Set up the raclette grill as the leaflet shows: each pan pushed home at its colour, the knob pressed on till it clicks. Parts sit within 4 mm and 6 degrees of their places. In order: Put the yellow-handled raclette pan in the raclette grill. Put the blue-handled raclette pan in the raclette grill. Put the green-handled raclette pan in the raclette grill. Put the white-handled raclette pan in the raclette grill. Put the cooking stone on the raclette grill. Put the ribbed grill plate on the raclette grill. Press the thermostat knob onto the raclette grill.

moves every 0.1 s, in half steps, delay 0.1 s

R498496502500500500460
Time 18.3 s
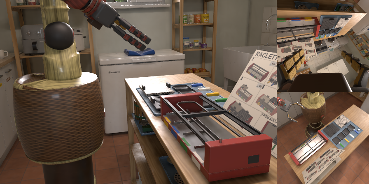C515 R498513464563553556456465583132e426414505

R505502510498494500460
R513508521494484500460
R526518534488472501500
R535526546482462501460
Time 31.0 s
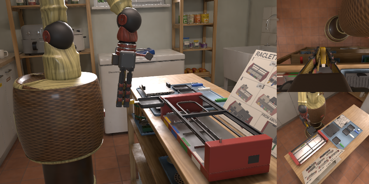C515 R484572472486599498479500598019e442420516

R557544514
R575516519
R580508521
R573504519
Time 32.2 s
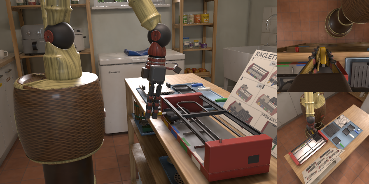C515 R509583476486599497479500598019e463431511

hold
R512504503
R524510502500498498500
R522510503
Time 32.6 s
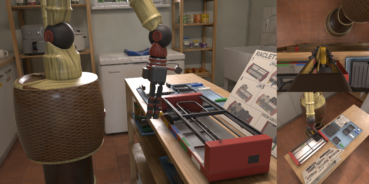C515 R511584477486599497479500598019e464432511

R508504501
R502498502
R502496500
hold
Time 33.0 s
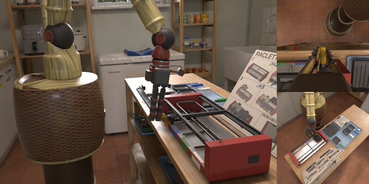C515 R512586477486599497479500598019e466434510

hold
hold
R502496502498500500517
hold
hold
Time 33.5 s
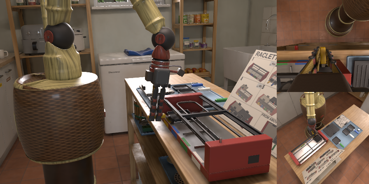C515 R512586477486599496479501598020e466434510

hold
hold
hold
hold
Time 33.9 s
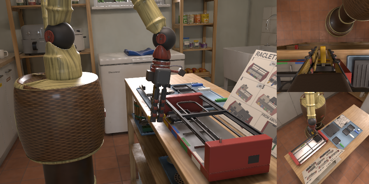C515 R513586477486599496479501598036e466434510

hold
hold
R498458502500496500500
R498418502500490500500
R503384512500478500500
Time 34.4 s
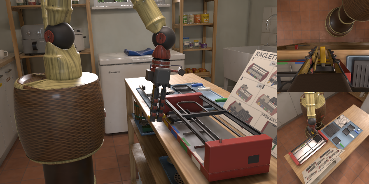C515 R513581477487599496477501597036e462429513

R506378524500464502504
R516388537500454502500
R521412547498450502500
R526438556498448502500
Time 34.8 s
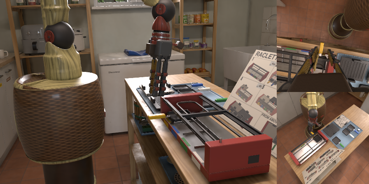C515 R515558482488599492452502588036e451420523

R528458564500448504500
R531474568500448502500
R533486570500448502500
R533496574500450502500
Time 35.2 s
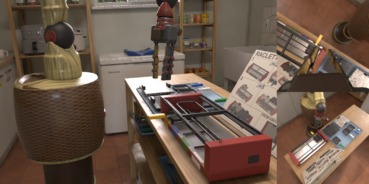C515 R521550494490599487426502567040e449418528

R535504578500450500500
R537512580500450500500
R537516580498448500500
R538518582500448500500
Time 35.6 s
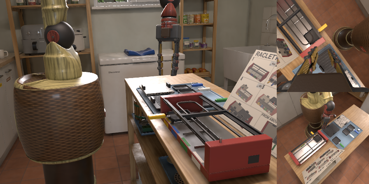C515 R529551509495598482406501535040e452418534

R538518582500450500500
R535516580500450500500
R537518580500448500500
R539516580500448500500
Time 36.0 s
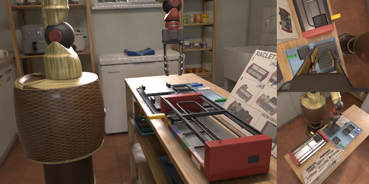C515 R538556527501598480400500499040e457420540

R539518580500450500500
R540518582502450498500
R537518580502450498500
R537518580502448496500
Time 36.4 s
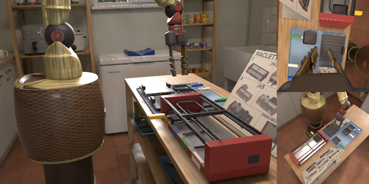C515 R546560544507598480407500462040e462423546

R539516580502448496500
R539516580500450498500
R539518580500450498500
R537520580502448498500
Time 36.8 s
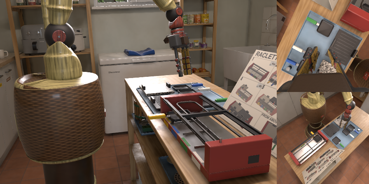C515 R555564561515598484428500431040e468427553

R539518580502448496500
R539516578502450496500
R539516578502450496500
R537516578502448498500
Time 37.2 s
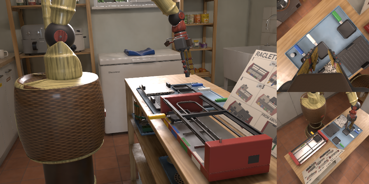C515 R565569580522597491462500408040e475433561

R539516580502448498500
R539516580502448498500
R537516576502452496500
R528512558502462496500
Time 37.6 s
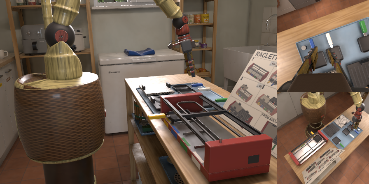C515 R573573598524597500499500400040e482439568

R521506541502472498500
R514500525502480498500
R509502515502488498500
R502500506502494500500
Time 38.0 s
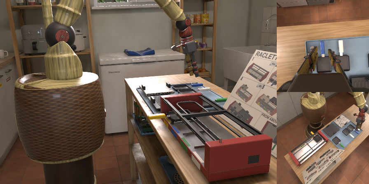C515 R577575606525597504518500402040e484442570

R500498500500498500500
hold
hold
hold
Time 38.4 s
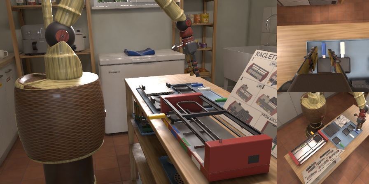C515 R578576607525597505519500402040e485442570

hold
hold
R500496494
hold
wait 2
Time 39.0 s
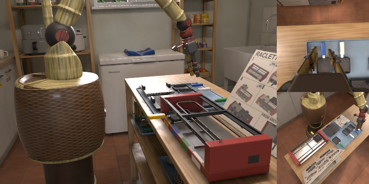C515 R578576606525597505519500402040e485442570

R504520498
R512544495
R516562495
R520558497
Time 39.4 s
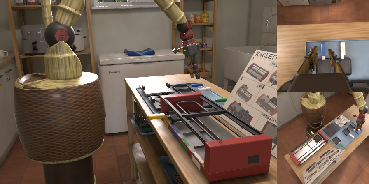C515 R580582606525597505519500402040e489448571

R514550499
R510536499
R504518498
hold
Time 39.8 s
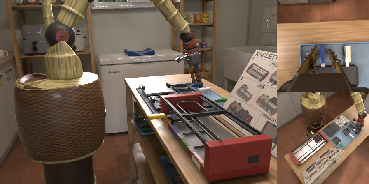C515 R583592606525597505519500402040e493453573

R498502496500500500460
hold
hold
hold
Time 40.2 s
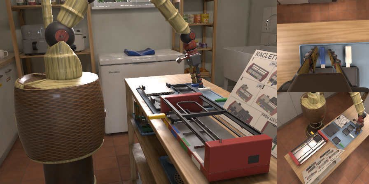C515 R583592606525597505519500402040e494454573

hold
hold
hold
hold
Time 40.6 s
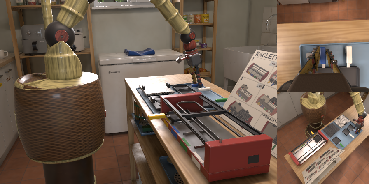C515 R583592607525597505519501402020e494454572

hold
hold
hold
hold
R498462496498502498500
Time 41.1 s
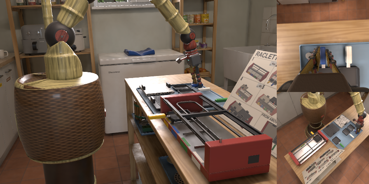C515 R583592606525597505519501402019e494454572

R498422496498506498500
R498378496500516498500
R491364487500528502500
R480380465500538502500
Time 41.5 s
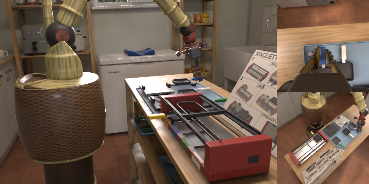C515 R583580606526596503514500401019e488446571

R470412442500548502500
R459452423500552502500
R454474413500554500500
R452490409498554500500
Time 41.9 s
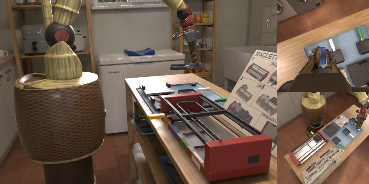C515 R576561593525597495477501403019e476433564

R450494409498552502500
R450496409500552502500
R450494409500554500500
R450494409498554500500
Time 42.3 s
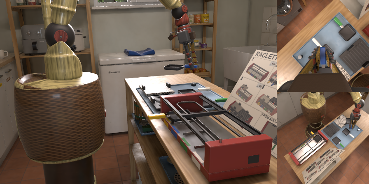C515 R566560575522597486443501418019e470428557

R450494409498554502500
R448498409500554502500
R450496409500552502500
R450496409500552500500
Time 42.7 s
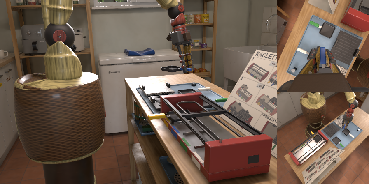C515 R555560556515597479416501446019e466425551

R448496409500554500500
R448496409498554502500
R450494409498552502500
R450496409500552500500
